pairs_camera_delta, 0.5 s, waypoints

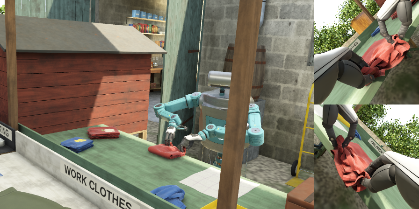R 75 273 2135, -20 96 -20, -29 -26 -92, 0, tips 16 44 122, 21 56 125, 4 55 124. L 169 296 2040, -46 89 5, 83 41 37, 3, tips 17 -40 123, 21 -59 125, 4 -57 124. Base. Camera 718, 6 -98 -20

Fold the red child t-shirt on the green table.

R: position x=+2 y=-1 z=+3 rotation rx=+2.6 ry=+0.8 rz=-1.0 grip=+18 thumb thumb_x=+0 thumb_y=-14 thumb_z=+2 index index_x=+0 index_y=+7 index_z=+0 middle middle_x=+0 middle_y=+8 middle_z=+1 | L: position x=+4 y=+0 z=+1 rotation rx=+1.2 ry=+0.2 rz=-2.8 grip=+15 thumb thumb_x=-2 thumb_y=+10 thumb_z=+1 index index_x=+0 index_y=-4 index_z=+0 middle middle_x=+0 middle_y=-6 middle_z=+1
